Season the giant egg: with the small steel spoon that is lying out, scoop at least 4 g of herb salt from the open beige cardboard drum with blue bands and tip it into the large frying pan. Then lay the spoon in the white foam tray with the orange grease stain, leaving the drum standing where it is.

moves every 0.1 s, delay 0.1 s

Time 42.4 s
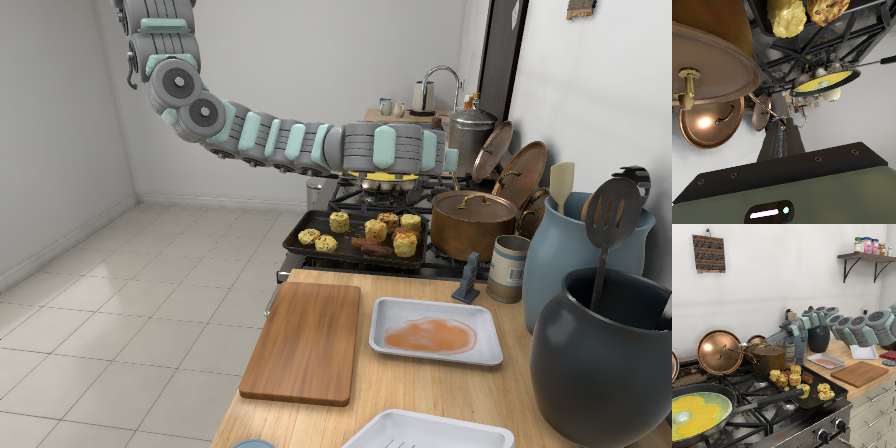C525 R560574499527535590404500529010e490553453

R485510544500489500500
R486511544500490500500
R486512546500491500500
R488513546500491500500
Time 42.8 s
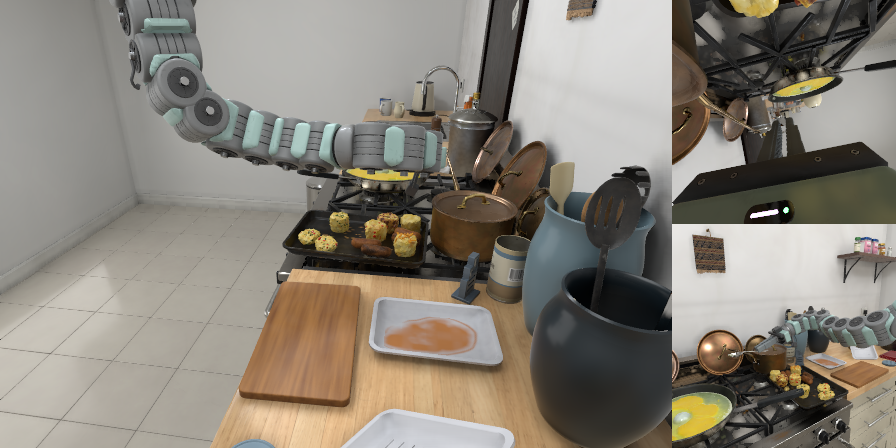C525 R553578518512535593401500513010e491554461

R491513547500492500500
R491514548500492499500
R492513549500493499500
R494513547498494500500e514494508
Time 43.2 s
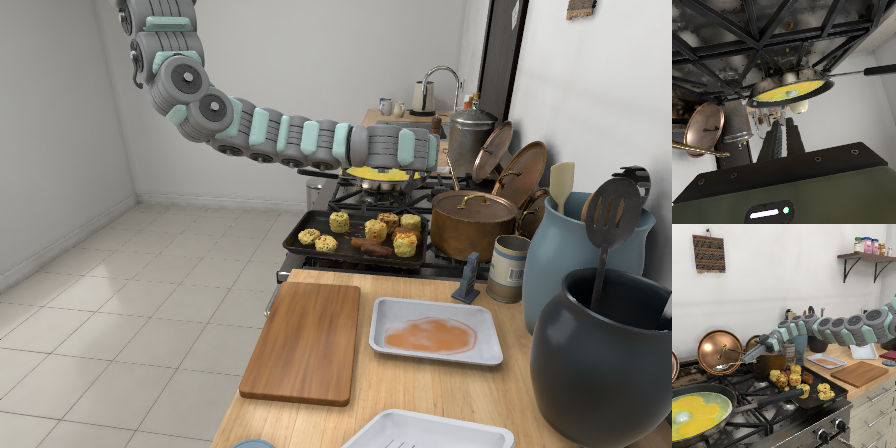C525 R548584539499535594400500499010e494554467

R494509543494496503500e514489516
R495503538490498507500e515481520
R498495529485501512500e515473524
R500490520482504515500e515471526
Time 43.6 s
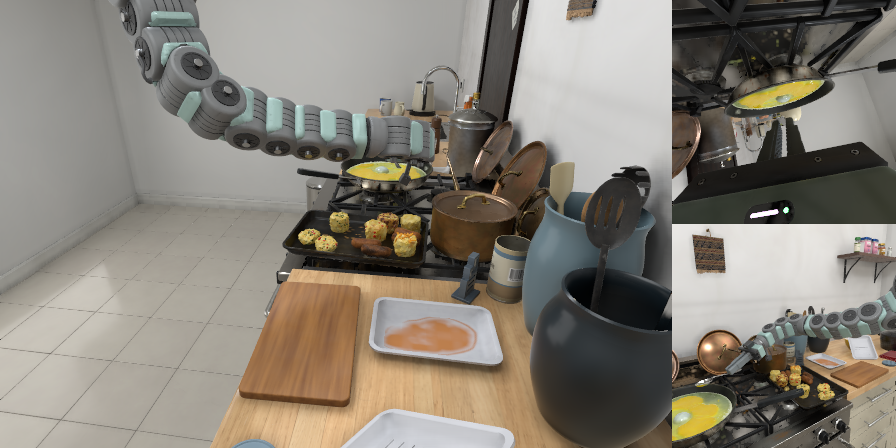C525 R545588558490542590400494492010e501549472

R500487515482506517500e515470523
R499488512483508518500
R497489509484510518500
R495491506485512518500
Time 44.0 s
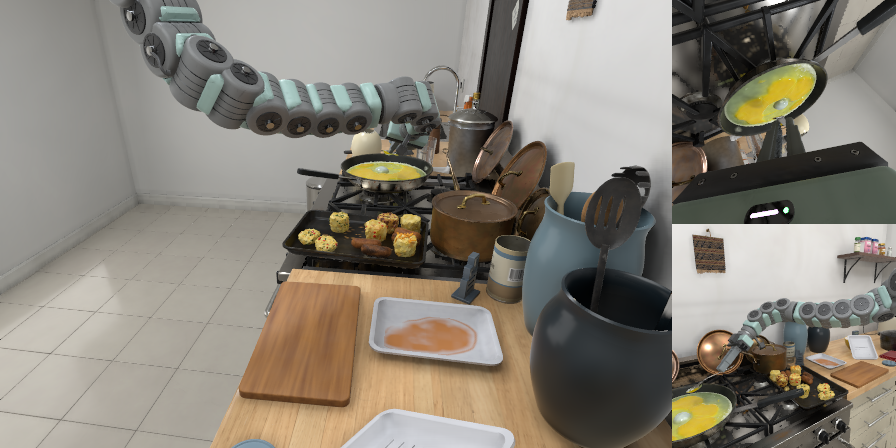C525 R545583566484561578405469505010e508535481

R494493505487514518500
R496492506488514518500
R494494506489515518500
R494496506491516518500
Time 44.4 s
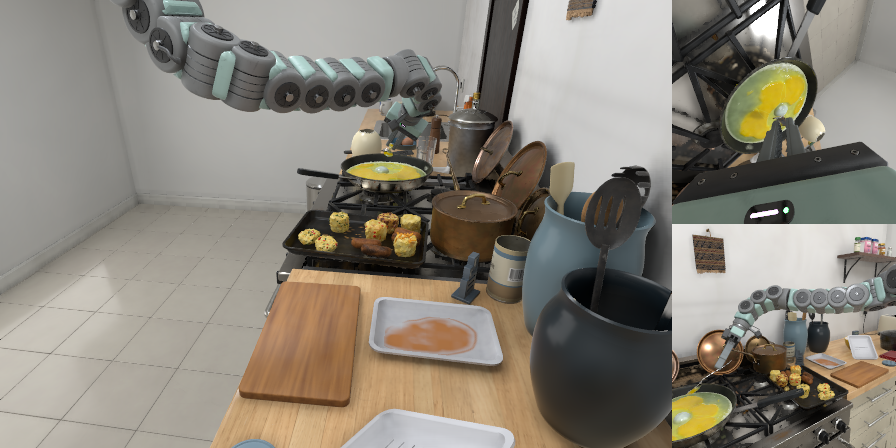C525 R543580568481571567420449531010e513523485

R494497504493517518500
R495497506494518518500
R496498506495518518500
R497498505495518518500
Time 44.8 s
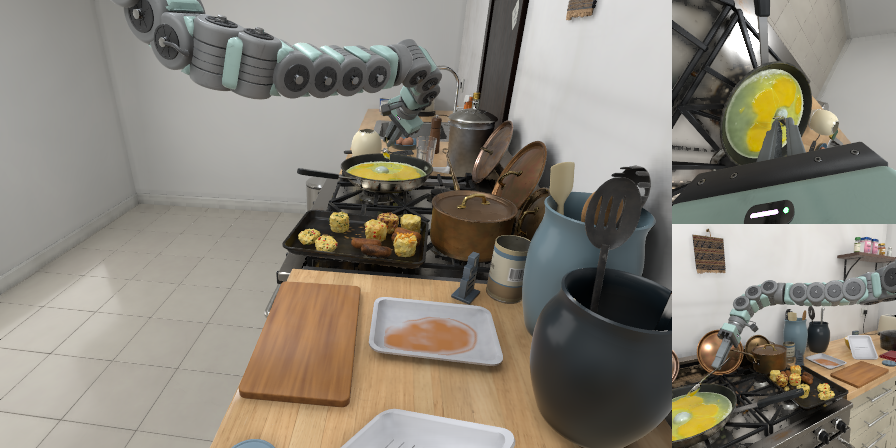C525 R540578571478574564446436555010e515517488

R498499504497518518500e505495498
R499499504499518519500
R499501502501518519500
R499502502501518518500
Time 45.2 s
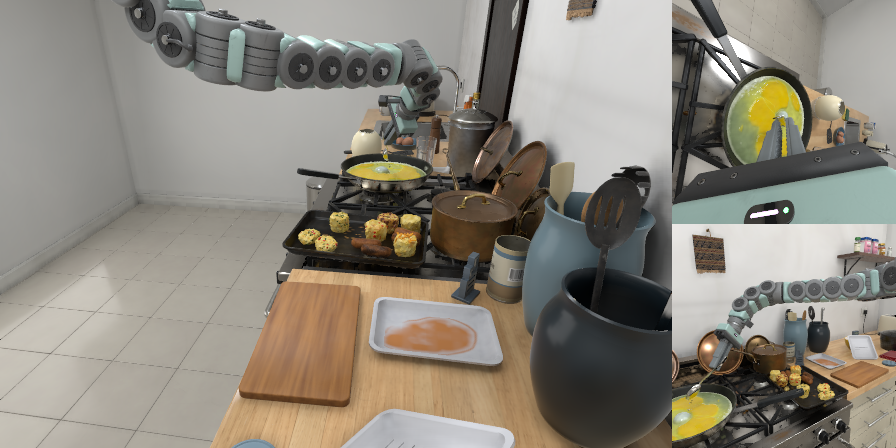C525 R539578573475570567482429568010e517515487

R499503501501516517500
R501501501502513514500
R501500501501510510500
R501500500501506506500
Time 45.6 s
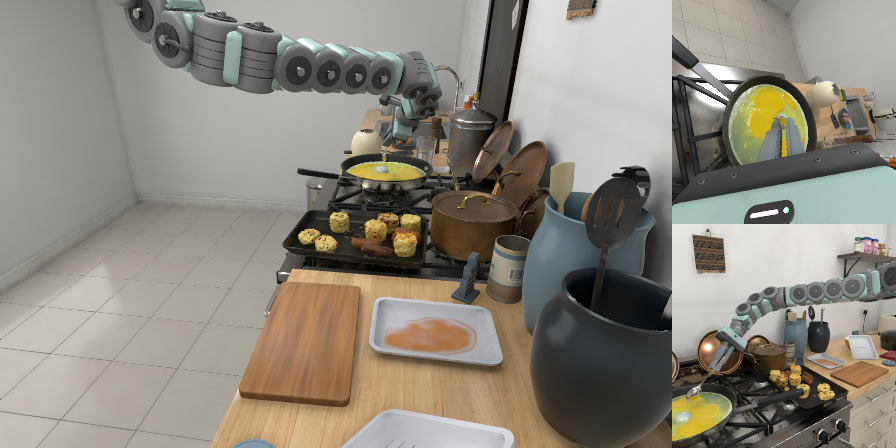C525 R539579573475563574517428567010e517519483

hold
R499501500500501501500
R500500501
hold
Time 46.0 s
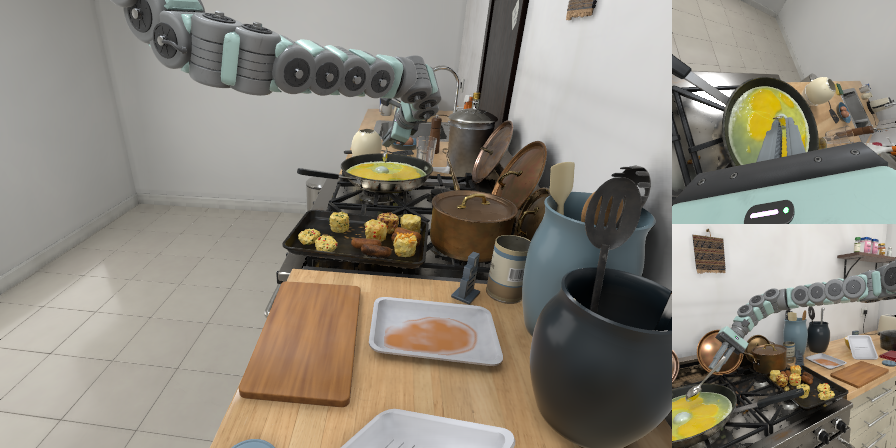C525 R539579574476561576525429565010e517520482

B500499500
B500490500
B500476500
B500464500
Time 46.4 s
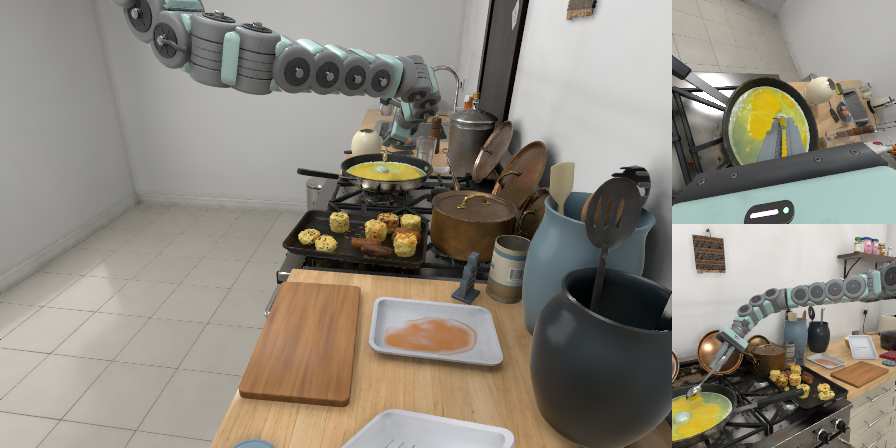C525 R539579573476561575525429566010e517519481

B500461500
B500469500
B500484500
hold
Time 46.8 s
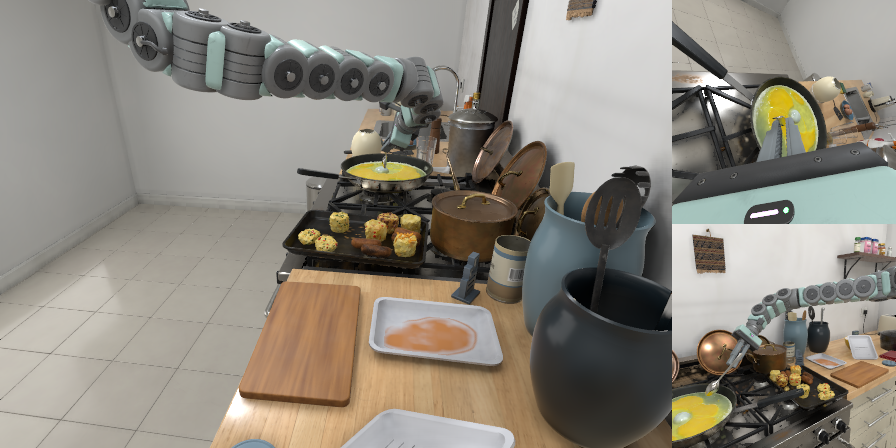C525 R537579556476561575525429566010e515520466

hold
hold
hold
hold
